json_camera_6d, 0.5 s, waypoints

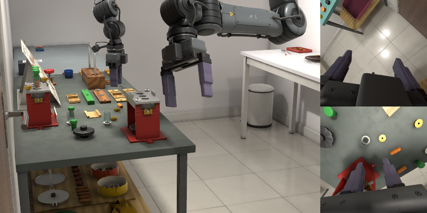R -175 -96 1904, 1 96 27, 22 -26 94, 41. L 62 -22 1064, 9 97 -21, -72 21 66, 94. Base. Camera 593, 0 -96 -27
{"right": {"position": [-0.175, -0.096, 1.904], "rotation": [-0.975, -0.054, 0.216, 0.222, -0.264, 0.939], "gripper": 0.041}, "left": {"position": [0.062, -0.022, 1.064], "rotation": [-0.686, -0.092, -0.721, -0.722, 0.207, 0.661], "gripper": 0.094}, "base": [0.000, 0.000, 0.000]}

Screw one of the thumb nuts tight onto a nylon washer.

{"right": {"position": [-0.195, -0.013, 1.975], "rotation": [-0.978, 0.064, -0.198, -0.208, -0.264, 0.942], "gripper": 0.041}, "left": {"position": [0.063, -0.022, 1.064], "rotation": [-0.686, -0.091, -0.722, -0.722, 0.208, 0.660], "gripper": 0.094}, "base": [0.000, 0.000, 0.000]}
